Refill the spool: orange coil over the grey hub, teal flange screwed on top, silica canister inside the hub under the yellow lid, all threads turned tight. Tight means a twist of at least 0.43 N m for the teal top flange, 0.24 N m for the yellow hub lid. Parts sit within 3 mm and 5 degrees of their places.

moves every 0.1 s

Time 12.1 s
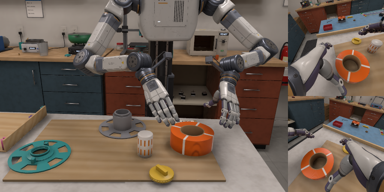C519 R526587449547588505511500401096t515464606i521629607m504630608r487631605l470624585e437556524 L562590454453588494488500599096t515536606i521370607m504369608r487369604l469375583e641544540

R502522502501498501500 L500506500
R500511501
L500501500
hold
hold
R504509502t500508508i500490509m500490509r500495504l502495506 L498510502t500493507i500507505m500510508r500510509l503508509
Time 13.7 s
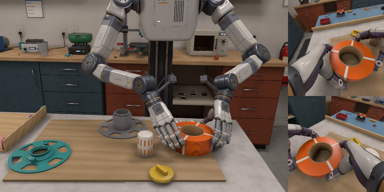C519 R531608450546588505512500401096t515484620i521614618m504617617r488621613l472617592e444562529 L559608454453588494488500599096t515526615i521380615m504379616r487379613l471383592e634551542

Rt500501502i500505498m500492507r500489508l500489509 Lt500489507i500509507m500512508r500512508l500510508
Rt500508505i500504498m500490507r500488507l500489509 Lt500489507i500509507m500511507r500512507l501511508
Rt500510505m500488505r500487505l500490507 Lt500490505i500498498m500512504r500513504l501510507
Rm500495502r500494502l500494504 Lt500492503m500505502r500506502l500505503
Rt500500499m500496501r500496501 Lt500493503m500504501r500505501l500503502
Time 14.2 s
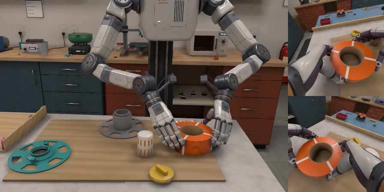C519 R530608451546588506512500401096t515485622i521621615m504606625r488605621l472603603e444562529 L559608454453588494488500599096t515514622i521383618m504395625r487396621l472396602e634551542

Rt500503501i500499500r500502500l500502499 Lt501498501i500501501r500499500
Rt500515504i500494503m500495501r500503500 Lt501487503i500509505m500507501
Rt501529505i500488505m500491501 Lt501472504i500516507m500511501
Rt502540504i499484506m500488501 Lt501462503i500519506m500514501
Rm501487501 Lt503465502i500519506
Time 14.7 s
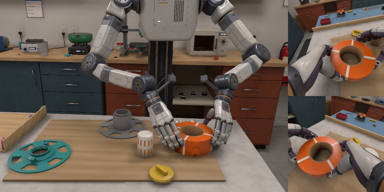C519 R530608451546588506512500401096t514491624i521615617m503603625r488608621l472605602e444561529 L559608454453588494488500599096t513507624i520385619m503397625r487395621l472397603e635550542

R502500499i500487504 L497500500t504465502i500524507m501517499r500505500l500503502
R503498500t503536502i501482507m501483500r500495500l500497502 L496497500t507471502
R503489500 L495488500t508474502m502513500r500504500l500503502
R503478501t505534501 L493477501t509479502i500520506m502509500r500502500l500502501
R503462502t509531501i501482505m502487499r500498500l500498501e492493493 L490461501t509485501i501513504m502505500r500502500l500502501
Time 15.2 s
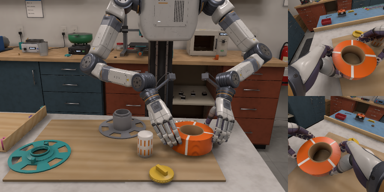C519 R529604450545589506511501401088t507501625i519611620m502597626r488603621l472602604e443561528 L561604454454589494487500599080t510496626i519393622m502409625r487401621l472401605e636549542

R501451506t512529501i501483504e488490491 L487451503t509492501i501508503m502501500r500502500
R495445509499500498500t512527501i501484504m502488499e485488493 L482445506499503501500t509497501i501506502m501500500
R489445513500501498500t512526502i500486504m502489500e481488497 L476444508500504501500t510500501i501504502m501499501
R479450518500503498500t512524502 L466450513500505502500t509502500i502502501m501498500
R469459523500504499500t512523502i500488504m501491500 L456459517500506502500t509503500i502501501m501497500
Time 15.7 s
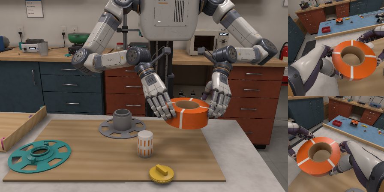C519 R522580454546589504508500400088t509500626i519610620m502596625r488602621l472601604e433555527 L554580457454589495490500600084t509499626i518392623m503407626r487402621l472402606e638544536

R460473528500504499500t512522502i501489503 L448473521500507501500t508503500e478504480
R454485530500505498500t513521502i501490503 L443484523500507501500t507503500i503501501e472508481
R452496532500506498500t512520502i501490503m502492500 L441494525500507501500t507503500e468513484
R452500532500506499500t512519502i501491503 L441499526499508501500i504502501m501500500e465515487
R452503531500506499500t511518502m501493500 L442504526499508501500t505501500e464515489
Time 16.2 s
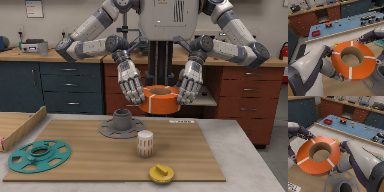C519 R497574469546589499498500400089t511499626i519610620m502596626r488602621l472601604e410542545 L528573468454589500500500600094t511506624i517390622m502404625r487402621l472402606e625548528

R454505530500506499500i501492502 L444506525500508501500
R459507527500505499500t511517502e466448532 L449507523500507501500t504499501
R465507523500505499500e473448522 L455507520500507501500
R470506520500504499500i501493503m502494501 L460508518499506501500
R473506519500504499500t511519502i501492503r500499500 L463507517499506501500t504496501
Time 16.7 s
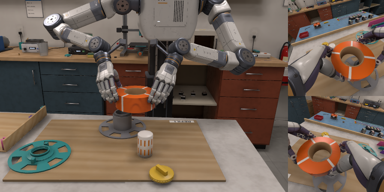C519 R475578482546589494488500401089t512499626i518610620m502595626r487602621l472601604e394517561 L506578478454589505510499600096t512507624i517389622m502403625r487402621l472402606e609554526

R475507518500503499500m502493500e494480528 L464507518499506501500t504493502i504505502m501502500
R477506517500503499500e500495536 L467506516499505501500t504492502m501503500
R479504515500503499500e504501535 L470505515500505501500
R486502510e503500524 L477503511t504492502
R495500504e501498509 Lt504491502
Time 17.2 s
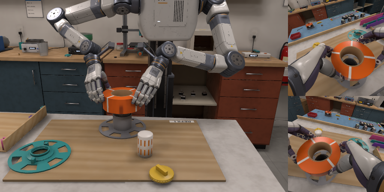C519 R463582490545589492483500402089t512499626i518610620m502595626r487601621l472601604e394512577 L493582484455589508516499599094t512506625i518389621m502403625r487402621l472402606e599557526

Rt510517502i502493503 Lt504492502
Lm501504501
hold
R505500501t509515502i501494502r500499500l500499500 L495501505
R506507502t509514502m501494501 L496507506t504490502i504507503m501505500
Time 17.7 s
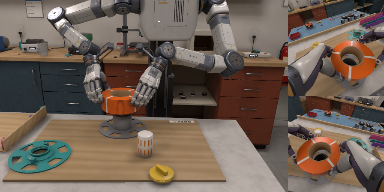C519 R462582490545589492483500402089t512499626i519611621m502595626r487601621l472600604e394512577 L493582484455589508516499599094t512505625i518389621m502403626r487402621l472402606e598557526

R506513502t509513502i501495502 L496513506t505488502
R506516501 L496516504
R505517500t509515502 L496518504498502501500t504490502i505506502
R505517500 L495518504t504491502m502504500e500504505
R504519500 L495520504t504493501i504505502e499504505
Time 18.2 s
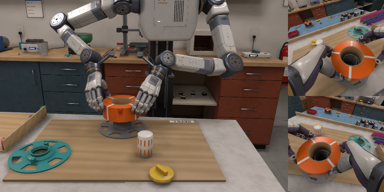C519 R463592490545589492483500402090t512499626i518611621m502596626r487600621l472599604e396519579 L493592485455589508516500599094t512505625i518389621m502403625r487402621l472402606e599559529

R504523500 L495523503e498505506
R505524499500500498500 L495524503t504492502i504506503e498505508
R505520499 L495520503t503493502i504505503e497504507
R505514499 L495515504t503495501m501503500e497504505
R505511500 L495512504t503496501i503505502m502502500
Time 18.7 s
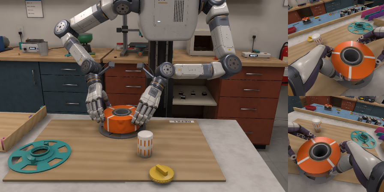C519 R463604490546589492482500402089t512499626i518611621m502596626r487600621l472600604e400528580 L493603485455589507516500599095t512506625i518387621m502404625r487402621l472402606e599561532

R505507499 L495508504t503497501
L495504504t504497501i503505502m501501500
Lt503497501m501500500
L494503504t503497501
Rt508515502i502496501m502495500 Lt502498501
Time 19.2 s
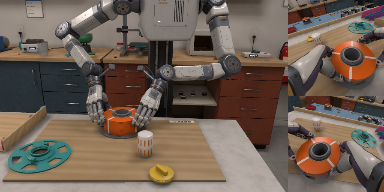C519 R463605490546589491482499402090t512498625i518611621m502595626r487600621l472600604e401529580 L494605484454589506516501599096t513509624i518388621m503404625r487402621l472402606e599562533

R504501499t505508502i501498501m501497500 Lt501498501i502502501
R503501499t500501500i500500501m500499500 L495503505t500499500i500499500m500501500
R501501500t500498500i500502499m500502500r500502500l500502499 L497503504t500501500i500497499m500498500r500498500l500498499
R499501501t501497499i500504497m500504500r500505500l500505498 L499501503t501504499i500496497m500496500r500495500l500497498
R495498501t502492497i501509493m500515497r500513496l500511494 L503498502t501508497i502493495m501486498r500487498l500491494
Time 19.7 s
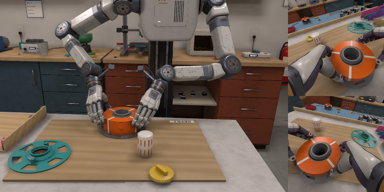C519 R463606490546588492482500402096t511495625i518614619m502599626r487604621l472604602e401529580 L494605485454589507516501599096t513511623i517385620m502400625r487399621l472400604e599562533

R490494502t503478490i501516487m501527488r500523488l498517487 L509494500501501500500t501514494i503484486m501475490r500477490l500485490
R489487501t501476488i502514489m502519490l499514489 L511487499t502515491i504484484l500487491
R493480500t501483491i502506496m502513492r500510493l500507494 L507478499t500510493i503494492m501489493r500490494l500490492
R492473493500503502500t502493495i501497503m501505496l500504496 L504467499499503500500i501505503m501498498r500497498l500495495e509489487
R486469482499508506500 L505454498497506500500i500508508e513483480
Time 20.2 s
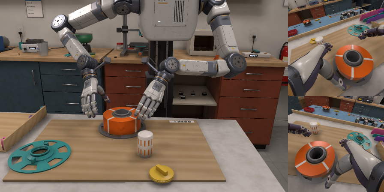C519 R458596489545589490480499402096t515469614i521626610m504624614r487624610l471619590e397521579 L497594485454588508519501598096t514527614i521375610m504378615r487378612l472384593e603560531

R477471470499513509500i500497503e498498491 L512450496493514500500t501501499e525475477
R470481460498517511500t499500499e502512484 L522460494489525500500e541465477
R465491454498520513500t500500499e508524480 L530477491485533501500e552455478
R464497452497522513500e513535477 L534497491484537501500
R469499459497519511500 L530508492486533501500
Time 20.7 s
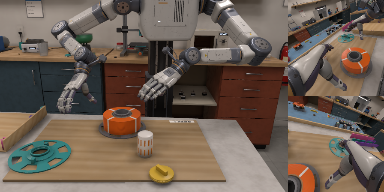C519 R440589467520595476450489414096t515469611i521624612m504625613r487624610l471620589e399528571 L510581482458590509563522574096t515528614i521379614m504378615r487377612l472384594e623541519

R479500472498513507500t500500501 L522508493490522501500
R487500484498507505500 L512505495494513501500
R490500489498505504500 L508505498496510501500
R491501490498505503500 L508505498496510501500
R491501488499505503500 L509505498496510500500
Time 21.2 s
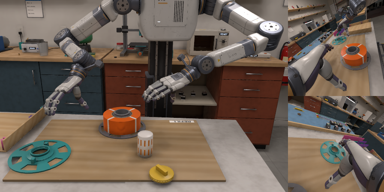C519 R433589459509595471441482422096t515469613i521624612m504625613r487624610l471620589e403537566 L516584480459591509578530554096t515528614i521379614m504378615r487377612l472384594e630524512

R492501488499505503500 L508505498496509500500
R491501488498505503500 L504505500497509501500
R489501487498506503500 L508506497496511501500
R484502481497509504500e504507494 L516507492493514500500e453429468
R481503475496511505500e516517482 L522509491491518499500e465458483
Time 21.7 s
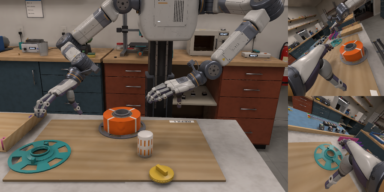C519 R426590451500594467433475430096t515469612i521624612m504625613r487624610l471620589e407542561 L522587477460591509587536533096t515528614i521379614m504378615r487377612l472384594e616494497

R481503473496512506500 L521512496492522500500e478485491
R480508469501513506500e512516489 L523514496490526500500e485500495
R474515462507514505500e525515455 L527517494488530500500e491511497
R477523463516511501500 L525516494489528500500e495515499
R486528471523506497500 L520515496492522500500e497516500
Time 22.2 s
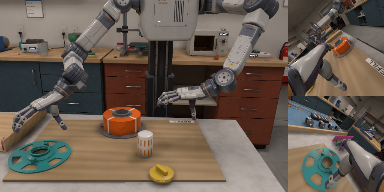C519 R414598435488597481421479442096t515469612i521624612m504625613r487624610l471620589e419550542 L534594474463592510591538484096t515528614i521379614m504378615r487377612l472384594e609494495

R492524482523502495500 L511508498495513500500e498509500
R496518489519500495500 Le499503500
R498511495512500496500 L501500501
R499504498 L500499500500500500500
hold
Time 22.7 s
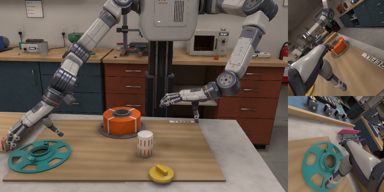C519 R412605431495600505420499440096t515469612i521624612m504625613r487624610l471620589e425549527 L536596474464593510589537476096t515528614i521379614m504378615r487377612l472384594e609497495

hold
R500507499t500502501i500496503m500498502r500498502l501497503
R500514499t500509506i500487509m500488509r500489508l501489510
R501518500t500512507i500487509r500488508l501489510
R501515500i500486508m500487508r500488508l500489509
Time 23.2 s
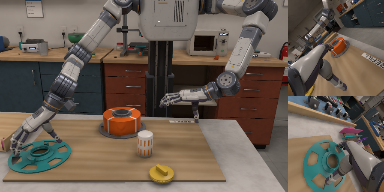C519 R413609431495600505420499440096t515477617i521614620m504615620r487616616l472611598e426550526 L536596474464593510589537476096t515528614i521379614m504378615r487377612l472384594e609497495

R500509500t500505503i500486506m500487505r500488505l500490506
Rt500503501i500486503m500487503r500488503l501488507
Rt500505502i500490501m500489501r500489501l501490505
Rt500513504i500489500m500488500r500487500l500489504
Rt500511504i501489500m500488500r500487500l500489503
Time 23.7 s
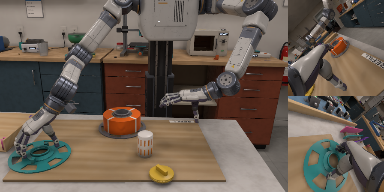C519 R413611431495600504420498440093t515487622i520594625m504596625r487597621l473593608e427550526 L536596474464593510589537476096t515528614i521379614m504378615r487377612l472384594e609497495

Rt500508502i501488500m500488500r500487500l500492501 Lt502502500i502506504m500505505r499505505l493497497
Rt500505501i500496500m500489500r500489500l500495500 Lt505495505
Rt500512500i500495500m500495500r500495500 Lt506485509i501506504m500505505r499505504
Rt500512500m500496500r500497500 Lt506485508i500506504m500504504r500500501l497496496
Rt500510500l500499500 Lt510491504i499505503m500501503
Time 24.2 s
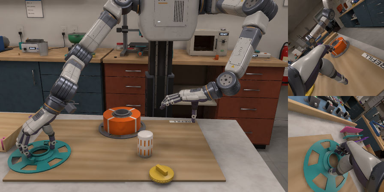C519 R413611431495600504420498440062t515505625i521582626m504582625r487582621l473583609e427550526 L536596474464593510589537476096t522515622i522387620m504384622r486381617l466383592e609497495

Rt500499500i500499500m500499500r500495500l500496500 Lt513498500i500502501m500499501l499497497
R500501500t500504501i500496500m500498500r500495500l500495500 Lt516500498i500498499m500496500l500499499
Lt516500498i500498500
Rt500507500i500496500m500497500r500497500l500497500 Lt514500497
Lt514499496i500498499
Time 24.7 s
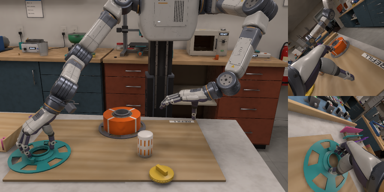C519 R413611431495600504420498440060t515506625i521580626m504581625r487576621l473578609e427550526 L536596474464593510589537476096t546514619i522386621m504380623r486381617l465381591e609497495

Lt514499496i500497498
Lt511499496
Lt511499496
L500501500t512499495i500500501
R500501500 L498504500t510499496
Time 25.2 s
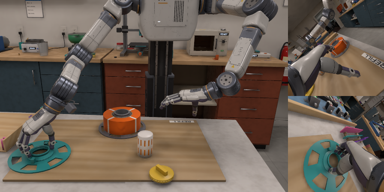C519 R413611431494600504420498440060t515506625i521580626m504581625r487575621l473577609e427550526 L536596474464593510589537476096t567512612i522383619m504380623r486381617l465381591e609497495

R500500500 L497507500t512498494i500500501e500508501
R500499500 L496508501t514498492i500499500e502511502
R500497500 L497508500t514497492e502511502
R500488500t501506500i499495499m500496499r500499500l500499500 L497508501t513497491e502511502
R501477501t501507500i499494499r500498500l500498500 L497507501t513496490e502511502
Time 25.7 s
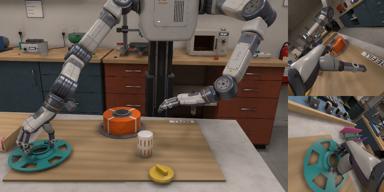C519 R413608431495600505420498440059t515506625i521579625m504580625r487575621l473576609e427550526 L534600474464593510590537476096t587508600i522383619m504380623r486381617l465381591e609502496

R505464504500499500500t501509499m500496499 L497507501t512496489e501511502
R511458510500498500500t500511500i500494500 L497507501t512496489e500509502
R520458518500496500500t500512500i500493500m501495500r500499500 L497508501t510496490e500511502
R529464525500494500500t500514499i500491499r500499500l500499500 L497508501t508496491e500511502
R537475531501493500500t500515499m501494499 L497508501t509495489e500511502
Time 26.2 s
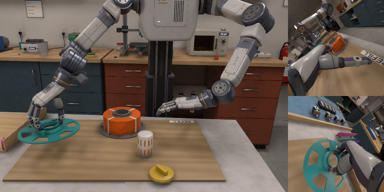C519 R422589439494600503424498435057t515507624i521579626m504580626r487573621l473575609e420547532 L533604475464593510589537476096t604501583i522383619m504380623r486381617l465381591e609507497

R541485535501492500500t500516499i500490499m500493499r500499500l500499500 L497508501t508495488e499510502
R543493537501491500500t500517499i499489499 L497508501t507495489e499510502
R544497538500491500500t500519499 L497507501t506495489e499510502
R544500538500492499500t501518499 L498505500t505496491l500501500
R545500538501492499500t501516499i500491498 L500502500t505496490
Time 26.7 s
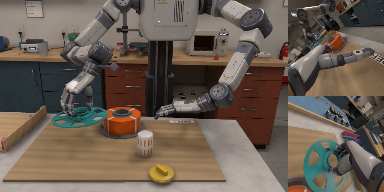C519 R443586456493600503433497426057t515507624i521578626m504579626r487572621l473574609e417549543 L531607475464593510589537476096t615494567i522383619m504380623r486381617l466382591e609512498

R544501537501492500500t501514499 Lt505495489l500501501
R545502537501491500500t500513500i500492499m501494499e505508512 Lt504495491
R544502537500491500500t500512499e506508511
R543502537500492499500e509510510
R540502534501492499500t500514499
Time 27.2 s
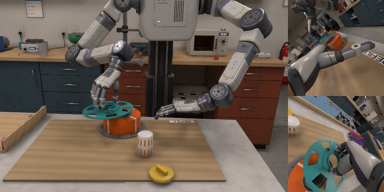C519 R467587477493600502446498416057t515506624i522578626m504579626r487572621l473574609e421554549 L531607475464593510589537476092t620488555i522383619m504380623r486381617l466382592e609512498

R535502530501493500500t501513500
R527502523501495500500t501511500i499494499m500496499
R519501516500496500500t500509500i499495499
R510501508
R504500503t500511500i500494500
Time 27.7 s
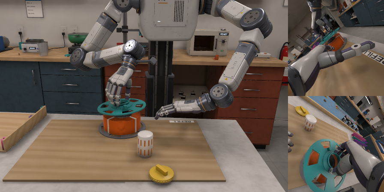C519 R478588486493600501453498412058t515506624i521578625m504579626r487572621l473574609e425558552 L531607475464593510589537476091t620488555i522383619m504380623r486381617l466382592e609512498

R500500500501500499500t500513500i500493500m500495499
Rt500514500
Rt500513500
R500500500500500501500t500512500 L499500500
R501504499501500503500 L496503501
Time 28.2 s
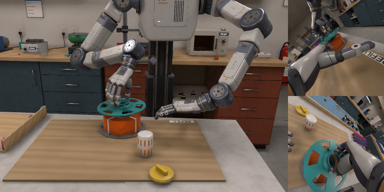C519 R478588486492600502453498412057t515506624i521578626m504579626r487572621l473574609e425559552 L531607475464593510589537476091t620488555i522383619m504380623r486381617l466382592e609512498

R502508498502500505500 L491506502e497509502
R502511498502500505500t500513500i499493499 L488508503e496513503
R501512499501500505500 L487509503e496515504
R501512500 L487509504e496515504
R500510500500501501500t501515499i500492498 L487509505e496516505
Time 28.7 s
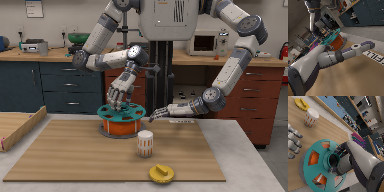C519 R479594485485599504453497412057t515506625i521578626m504579626r487572621l473574609e429560550 L525612477464593510589537476091t620488555i522383619m504380623r486381617l466382592e607518499

R500506500500504500500t501517499i500491498m501494498 L487508504e496515505
R500503500500509500500t500517499 L487509503e494515505
R499502500500517500500t501516499m500493498 L487510503e493516505
R499501498500524500500t503516499i499490499e533518500 L488510503e493515505
R499501498500526500500e558529520 L491509503e495513505
